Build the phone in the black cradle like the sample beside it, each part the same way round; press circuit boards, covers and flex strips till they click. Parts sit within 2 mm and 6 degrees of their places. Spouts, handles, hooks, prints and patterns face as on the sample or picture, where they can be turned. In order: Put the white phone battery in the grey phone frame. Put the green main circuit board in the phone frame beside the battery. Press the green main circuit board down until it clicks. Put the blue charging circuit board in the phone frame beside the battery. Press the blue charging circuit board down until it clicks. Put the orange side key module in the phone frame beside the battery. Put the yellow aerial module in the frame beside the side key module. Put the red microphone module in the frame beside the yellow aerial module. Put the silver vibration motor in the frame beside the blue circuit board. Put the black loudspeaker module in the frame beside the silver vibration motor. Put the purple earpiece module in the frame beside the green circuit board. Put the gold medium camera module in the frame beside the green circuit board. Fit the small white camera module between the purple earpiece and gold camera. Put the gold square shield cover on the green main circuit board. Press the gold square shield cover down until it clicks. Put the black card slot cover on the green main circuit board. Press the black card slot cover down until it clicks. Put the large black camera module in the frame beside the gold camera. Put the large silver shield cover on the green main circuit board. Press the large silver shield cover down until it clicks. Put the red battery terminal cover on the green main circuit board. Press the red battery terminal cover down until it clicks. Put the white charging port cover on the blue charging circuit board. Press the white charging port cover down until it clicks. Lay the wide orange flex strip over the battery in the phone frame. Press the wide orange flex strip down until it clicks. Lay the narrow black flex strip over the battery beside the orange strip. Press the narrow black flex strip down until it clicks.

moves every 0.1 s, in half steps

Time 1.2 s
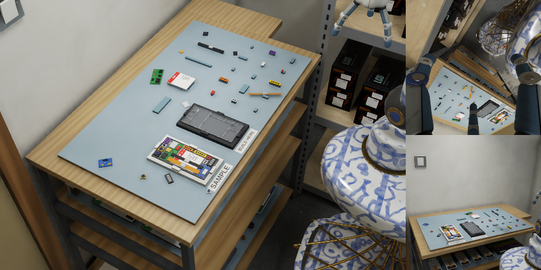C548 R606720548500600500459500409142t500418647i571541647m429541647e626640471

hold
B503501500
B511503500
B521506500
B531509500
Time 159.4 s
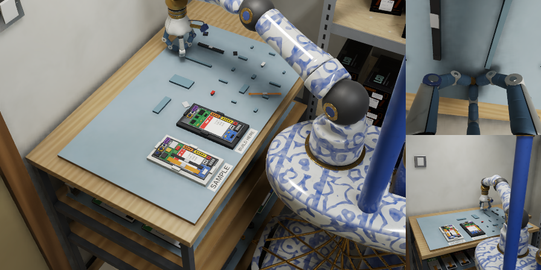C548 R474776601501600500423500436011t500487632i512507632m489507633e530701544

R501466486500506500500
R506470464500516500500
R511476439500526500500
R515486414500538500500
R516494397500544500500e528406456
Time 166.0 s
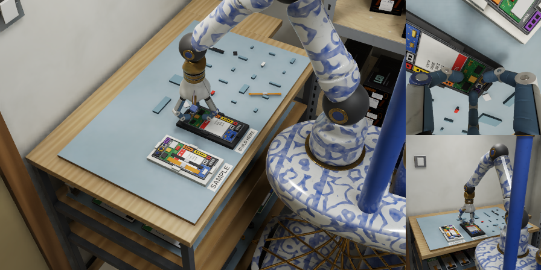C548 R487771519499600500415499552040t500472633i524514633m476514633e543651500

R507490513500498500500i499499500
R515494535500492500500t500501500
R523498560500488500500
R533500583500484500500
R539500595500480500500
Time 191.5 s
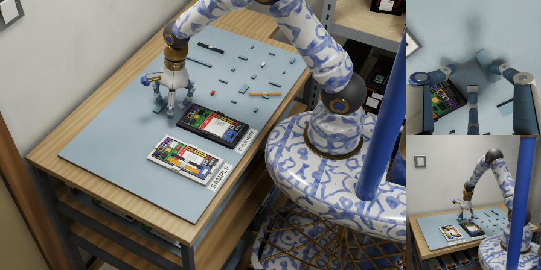C548 R468772532487599495506506600072t500456647i538522647m462522647e532657508

R498496499
R502492501
R503490503
R503490503500500497500
R515490507503500493500
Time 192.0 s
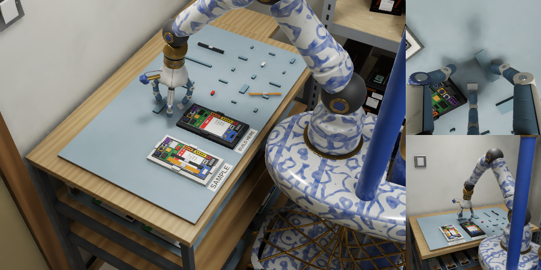C548 R468771532488599495506506600072t500456647i538522647m462522647e533657507

R526492513507500485500
R531494515508500483500
R529498515508500483500
R518500509
R507500503
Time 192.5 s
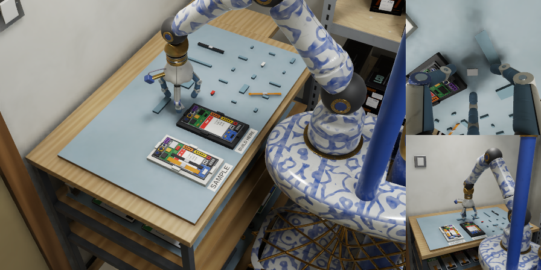C548 R475770535500600500507500600072t500456647i538522647m462522647e532657505

R500500500501500498500
hold
hold
R500498500t500503497i498499497m502499497
Rt500507492i493496490m507496490
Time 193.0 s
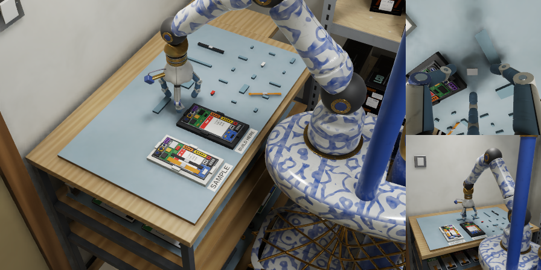C548 R475769535500600501506499600070t500457646i537521646m463521646e532657504

R501498498t500511489i490494487m510494487
R501498498t500511490i491495490m509495490
R497502497500498500500t500507497i500500501m500500501
R494508498t500498502i501501503m499501503
R494518498500496500500t500495502i498499498m502499498
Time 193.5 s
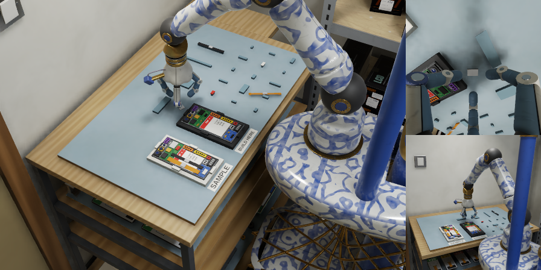C548 R475770535500600501506499600049t500469636i529517637m471517637e532657504

R495522496t500499496i498499495m502499495
R497522497t500504495i498499496m502499496
R498518499t500502497i501501499m499501499
Rt500502499i498499499m502499499
Rt500499500i498499500m502499500
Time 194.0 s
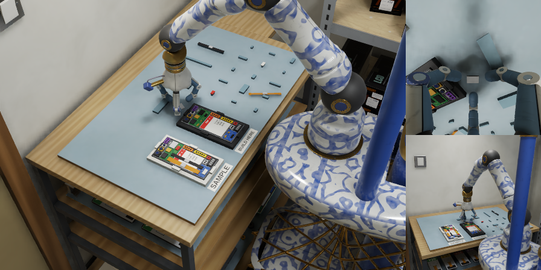C548 R474775534500600501504499600045t500469633i526516633m474515633e529659505

Rt500499501i499499500m501499500
Rt500501500i498499499m502499499
R502500501i498499500m502499500
R502504501t500504499i496498500m504498500
R500506500t500505500i496498501
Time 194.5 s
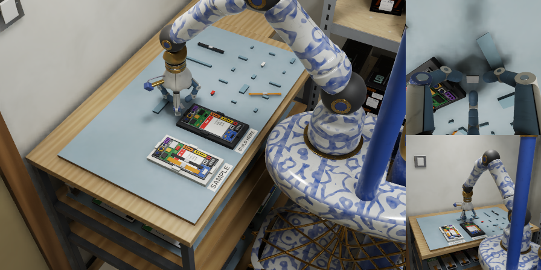C548 R474775534500600501504499600038t500472632i522513632m478513632e529659505

R500510500t500506500i497498500m503498500
R500512500499500502500t500502500i500499500m500500501
R500510500t500500499i498498499m502499499
R500508500t500501500i499500500m501499500
Rt500501500i498499499m502499499
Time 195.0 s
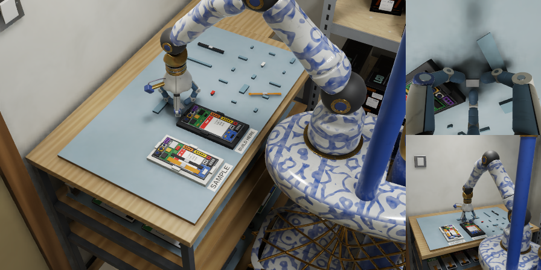C548 R474778534499600501504499600031t500475632i520511632m480512632e528660506

Rt500501500i498499499m502499499
Rt500501499m502499499
Rt500501500i501501501m499500501
Rt500502500i499500501m501499501
Rt500504501i497498501m503498501
Rt500505501
Ri496498500m504498500
Rt500500499i499499500m501500500
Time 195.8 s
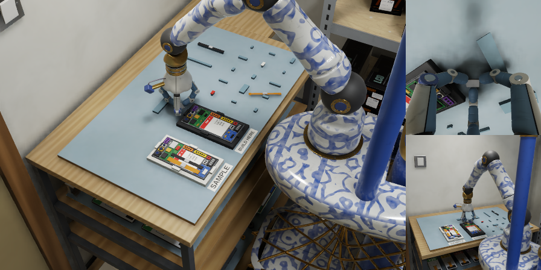C548 R474778534499600501504499600022t500481633i517510633m484509633e528660506

Rt500500499i498499499m502499499
Ri498499499
hold
hold
hold
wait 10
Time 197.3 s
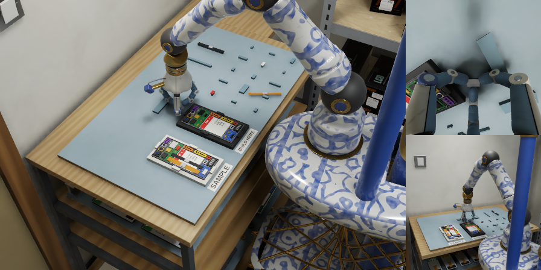C548 R474778534499600501504499600020t500481632i517510633m486508632e528660506

R503492500t500501500i497498499
R503482500m501499500
R501472498500496500500
R501466498500488500500i498499499
R509470495500468500500t500501500m501499500
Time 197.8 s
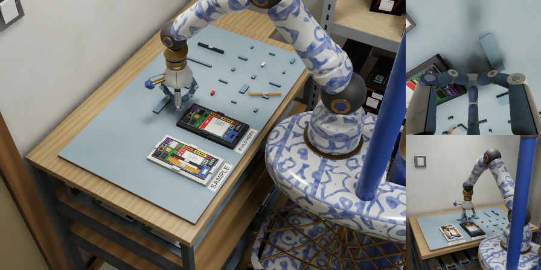C548 R475772534499600501498499600017t500482632i514508632m487507632e531658505

R515478491500446500500t500502501i500500501m499501501
R521488486500426500500t500501500i499499500m501499500
R525496484500414500500t500501500i500500501m499501501
R528500484501406498500
R528500484501406498500
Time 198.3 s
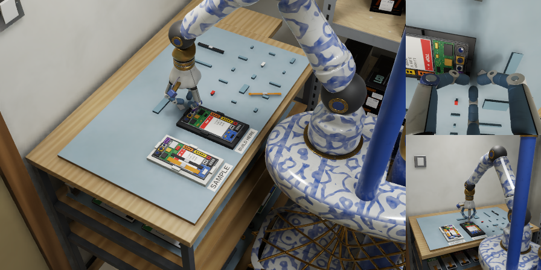C548 R481770530499600501432499574016t500484632i514508633m486508633e538654507

R519500489500438500500
R507498495500474500500
R500500500
hold
R500500500500500500500t500499500i501501500
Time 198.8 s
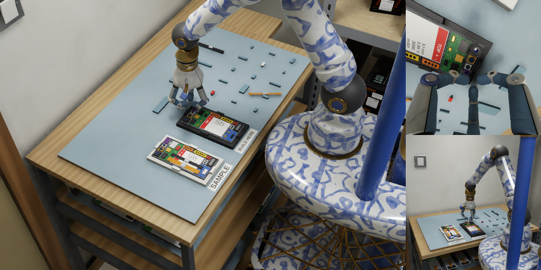C548 R482770530499600501419499559016t500484632i514508633m486508633e540653508

R500498500500496500500t500494500i506503500m495503500
R497498500500490500500t500488500i510506500m490506500
R493500505500474500500i509506500m490506500
R487500507500452500500i506504500
R481500511500430500500
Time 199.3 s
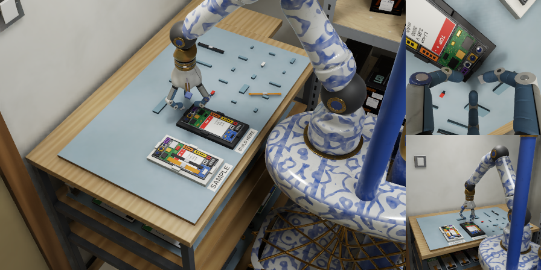C548 R480770530499600501407499536040t500472632i524514633m476514633e539653509

R477500512500416500500
R477502515501412498500
R476504514500412500500
R481510511500424500500
R485518509500442500500
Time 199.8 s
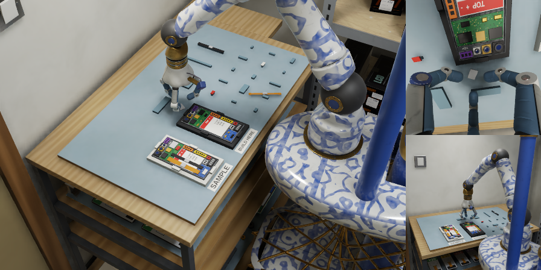C548 R475771534500600500407500464041t500472632i524514633m475515633e537657517

R492522504500466500500
R496518502500486500500
R500512500500496500500
R500504500
hold
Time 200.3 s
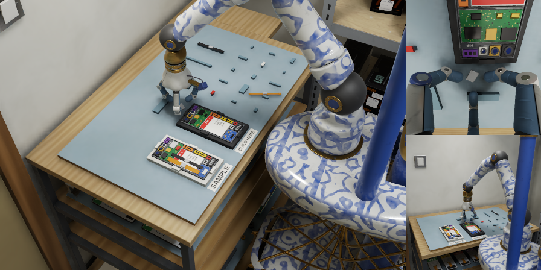C548 R474775534500600500411500454041t500472632i524514633m475515633e535660519

hold
R500500500t500502500m501499500
R500504500t500508500i495497500m506497500
R501506498500498500500t500512500i490494500m510494500
R500510497500496500500t500501500i499499499m501499499
R500512497500496500500t500499500i499499499m501499499
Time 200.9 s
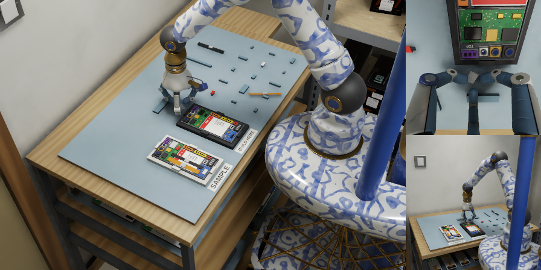C548 R474776534500600500412500453026t500480632i518511633m482511633e534660520

R500512497500496500500t500501500i496498500m504498500
R501508498t500503500i496498500m504498500
R500504500t500504500i496498500m504498500
R500502500t500500499i499499499m502499499
hold
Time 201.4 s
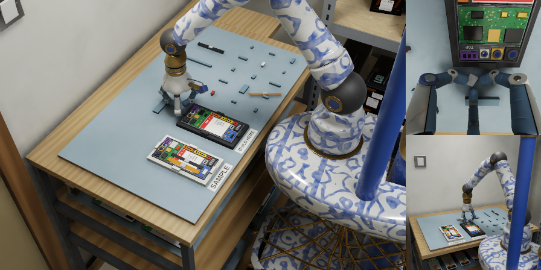C548 R474778534500600500413500451021t500482632i516509632m484510633e534661520

Rt500499500i499500500m502499499
Rt500501500
hold
R501500498
Ri500499500
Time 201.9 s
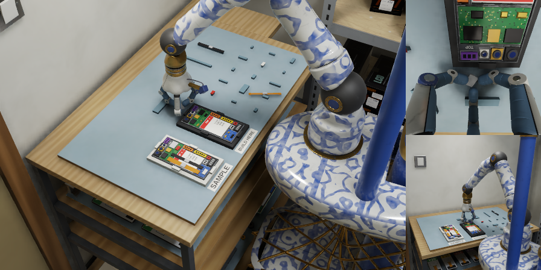C548 R474778533500600500413500451020t500482632i515509632m485509632e534661520

Rm501499500
hold
hold
Rt500501500i499499499m502499499
R500498500
R500496500i498499499
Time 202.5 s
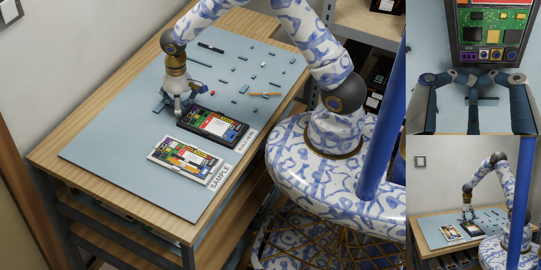C548 R474778533500600500413500451020t500481632i515508632m485509632e534661520

R500494500
R500492500
R500490500
R500492500
hold
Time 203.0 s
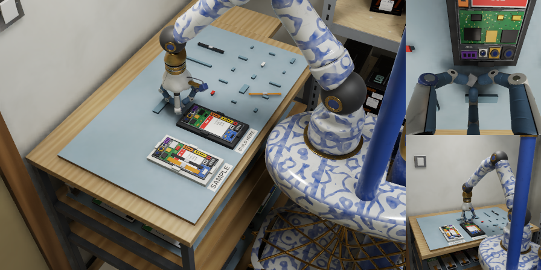C548 R474776533500600500413500451020t500481632i515508632m485509632e535660519

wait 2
R500492500
R500484500
R503476500500504500500
R507472498500512500500
R518478491500532500500
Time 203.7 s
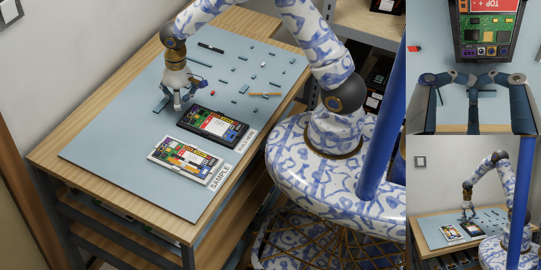C548 R474771533500600500411500454020t500481632i515508632m485509632e537658518

R528488484500552500500
R536496478500570500500
R544498474500584500500
R547498474498590499500
R543500476498586499500
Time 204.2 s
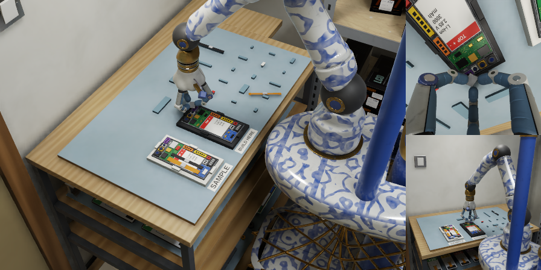C548 R484770528500600500401499517020t500481632i515508632m485509632e542652510

R535502479500568500500
R525502484500548500500
R513502493498524499500
R504502498498510499500
R501502498
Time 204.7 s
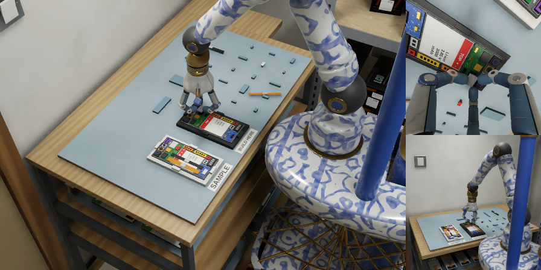C548 R490770524500600500415500552020t500481632i515508632m485509632e544650506

Rt500502499i499500500
hold
hold
R500502500
R500504500
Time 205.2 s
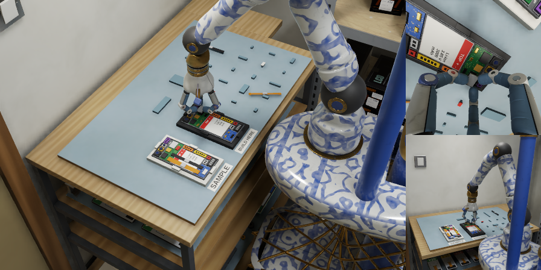C548 R490770524500600500415500552020t500482632i515509633m485509632e544650506

R500506500
R500506500502502501500
R500506500
R500506500
hold
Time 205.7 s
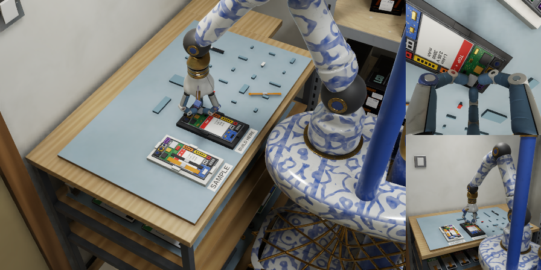C548 R490772524499600501415499553020t500482632i515509633m485509632e543650506

hold
hold
Rt500501500m501499500
Rt500501500i499500500m501500500
R500498500t500499500i501501500m499501500
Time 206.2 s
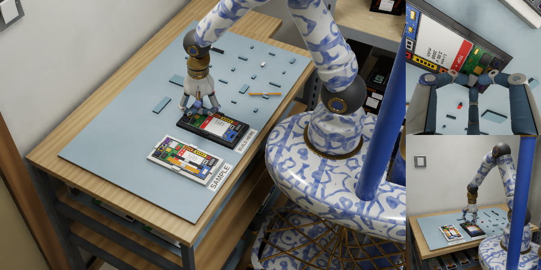C548 R490772524499600501415499553020t500482633i515509633m485509632e543650506

Rt500498500i502501500m498501500
hold
Ri502501500
Rt500499500m499500500
Rm499500500
R503498500
R504498498
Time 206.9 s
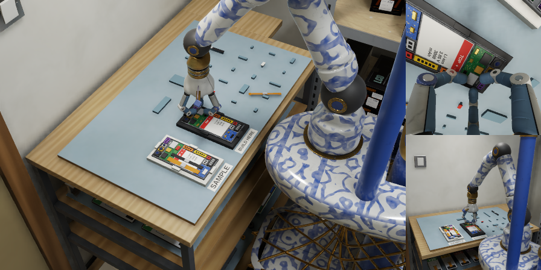C548 R490772524499600501415499553025t500480632i518510633m483510633e543650506

R505498497
hold
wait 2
Rt500505500i496497500m504497500
R500502500
Rt500505500i496497500m504498500
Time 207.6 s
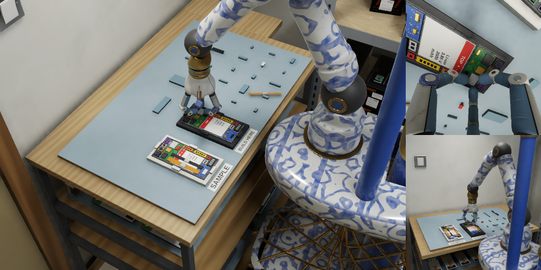C548 R490772524499600501415499553018t500483633i515509633m485508633e544650505

Rt500504500i495498500m505498500
R500500500t500504500i495498500m504498500
R500502500t500504500i495498500m504497500
Rt500504500i495497500m504497500
R500502500498500499500t500504500i496497500m505497500
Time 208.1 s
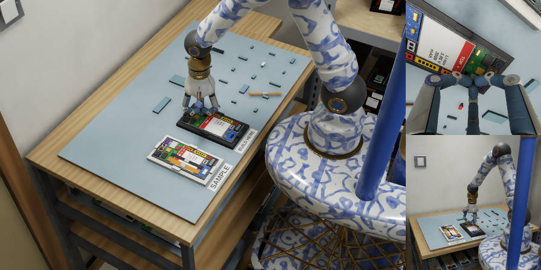C548 R490772524499600501415499553005t500489633i509505633m491505633e543650506

R500504500t500505500i496497500m505498500
R500510500t500505500i496497500m504498500
R500516500t500501499i498499498m502499498
R500524500t500504497i494496496m506497496
R500528500t500506495i491494493m510495493
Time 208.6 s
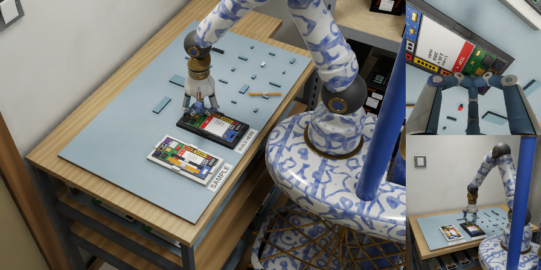C548 R490773524499600500415499553000t500492632i507504632m493504632e543650506

R502530501t500508496i490494493m511494493
R502532501i490494494m511494494
Rt500507497
hold
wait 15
R500522500t500506498i491494496m508497496
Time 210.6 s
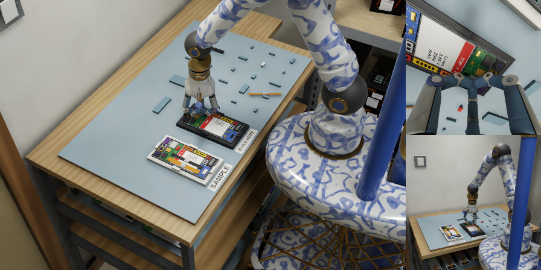C548 R490773524499600500415499553000t500492630i507504630m494502630e542651506

R502512501t500498500i499499499m500501499
R502502501t500488502i509505501m490507501
R502492501t500485502i513507502m486509502
R500486500t500485503i514508503m487509503
R500484500i508504502m493505502
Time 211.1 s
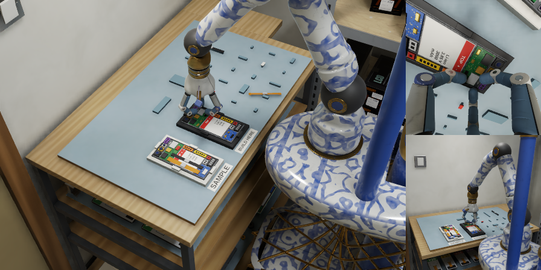C548 R490772524500600500415500553029t500476633i519511632m481511632e544650506

R502488504t500498500i503502500
R504490514t500501500
R511494537
R519496562
R529500582
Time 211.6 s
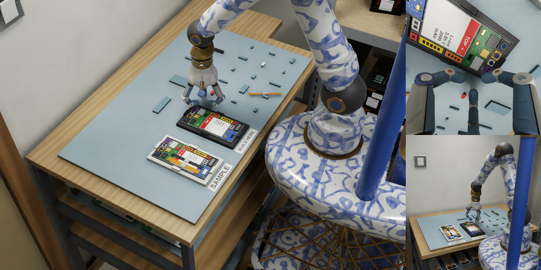C548 R493769533500600500415500553031t500476633i520512632m480512633e546649508

R532504590
R528510577500498500500
R519514553
R510516529
R504514511
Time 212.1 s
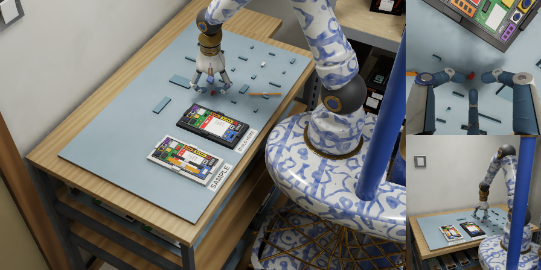C548 R499773548500600499415500552031t500477633i520512632m480512633e546652516

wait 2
R500500500
hold
Rt500503500i498499501m503498500
R500504500t500509500i493496501m507495500
R500506500t500512500i490494500m510494500
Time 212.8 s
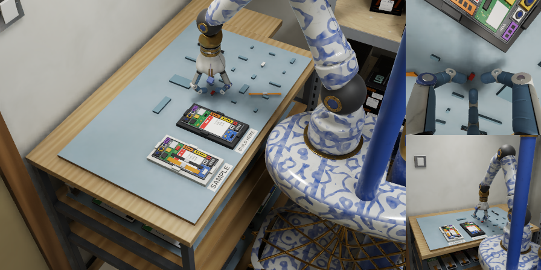C548 R499773548500600500415500552025t500480633i518511633m482510633e546652516

R500510500t500500499i498499499m502499499
R500512500t500500499i498499498m502499498
R500512500502500501500t500503500i496498500m503498500
R500508500t500503501i496498501
R500504500t500504501i497498501
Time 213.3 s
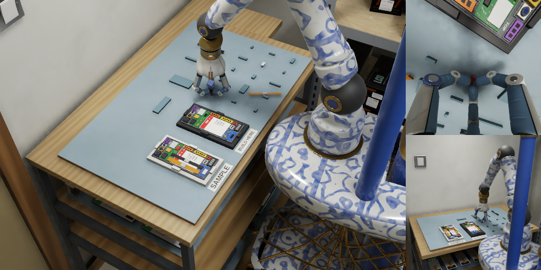C548 R499776548499600500415499552010t500487633i511507633m489506633e545653517

Rt500501499i499499499m502499499
Rt500501499i499499499
hold
hold
hold
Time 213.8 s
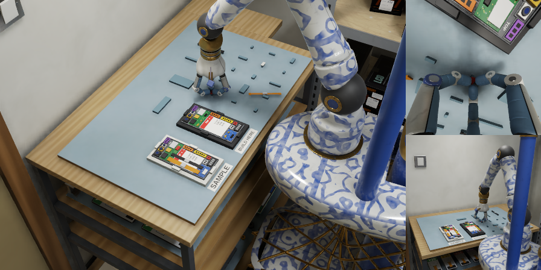C548 R499776548499600500415499552009t500487632i511506633m489506633e545653517

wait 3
R501498498i497499498m502499498
hold
R500496500
R500494500
R500488500
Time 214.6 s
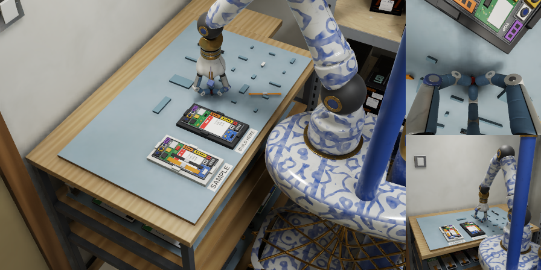C548 R499775548499600501415499552009t500487632i511506633m489506632e545653516

R500484500
R498478496
R497474485
R493480458
R486490432
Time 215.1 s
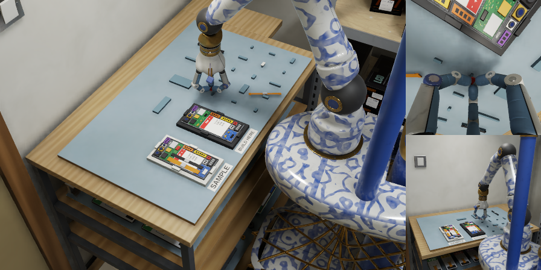C548 R498770544499600501415499552009t500487632i511506633m489506632e548650513

R480496410
R481500400498500499500
R484502415
R488504439
R494504467
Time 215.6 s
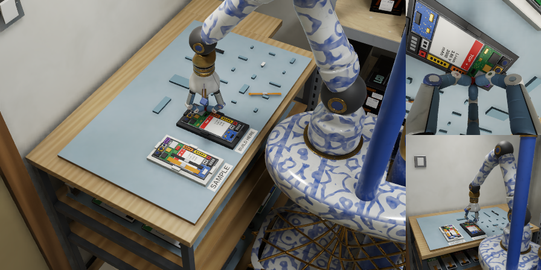C548 R494770523500600500415499552009t500487632i511506633m489506632e547648504

R497504487
R498502499
hold
R500500500
hold
hold
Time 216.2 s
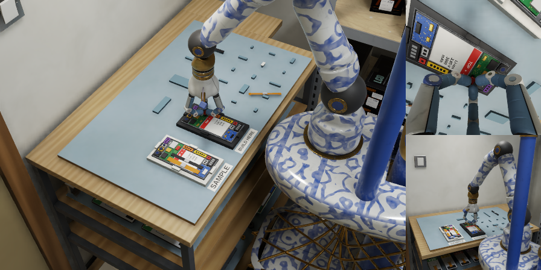C548 R493771521500600500415500552009t500487632i511506633m489506632e546648504

R500502500
R500504500
R500506500
R502508501
R502508501
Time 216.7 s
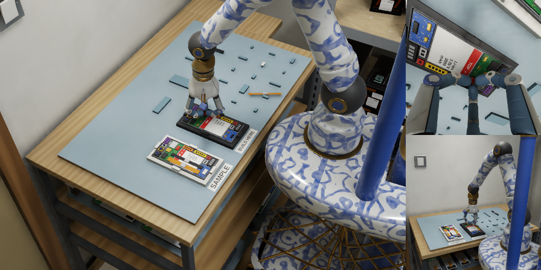C548 R493772521500600500415500552009t500487632i511506633m489506632e546649504

R500506500
hold
R500500500
hold
hold
Ri498500499m501500500
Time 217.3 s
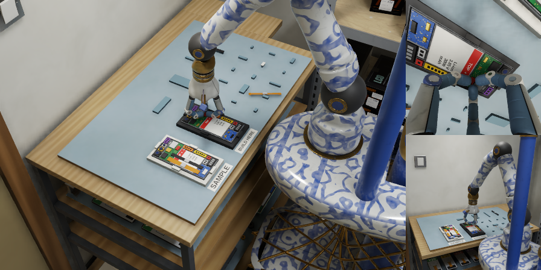C548 R493773521500600500415500552009t500487632i511506633m489506632e545649504

Rt500501500i499500500m501500500
Rt500499500i501500500m499501500
Rt500498500i502501500m498501500
hold
Rt500498500i502501500
R500498500m499501500
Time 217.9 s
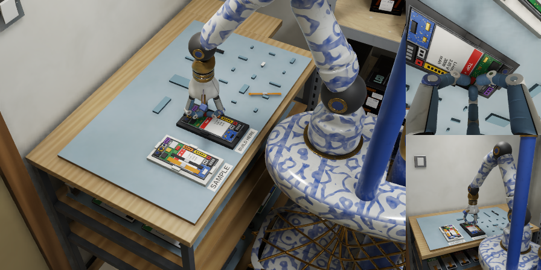C548 R493773521500600500415500552013t500485633i513507633m488507632e545649504

R500496500
R500494500
R503496500
hold
R501500498
